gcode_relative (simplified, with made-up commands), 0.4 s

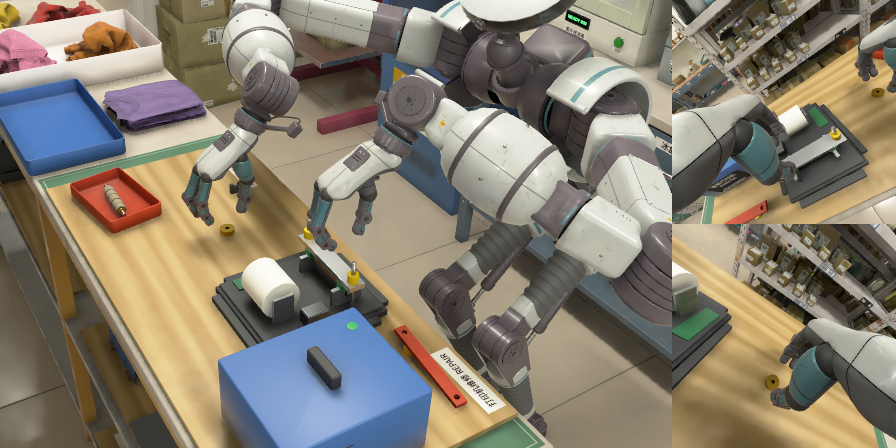R 752 -114 919, -1 -1 -100, 100 -3 -1, 50, tips 22 23 154, 30 93 155, 6 93 154. L 666 172 1016, -2 -2 -100, -100 4 2, 40, tips 22 -28 153, 30 -88 155, 6 -89 155. Base. Camera 1303 1100 1815, -46 -68 -57, -84 54 3

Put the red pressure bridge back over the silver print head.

T1 G91 G1 X0.0 Y0.0 Z0.0 A0.0 B0.0 C0.0 S49.8
T2 G91 G1 X-15.8 Y93.9 Z-0.2 A-2.8 B-0.5 C0.9 S38.4
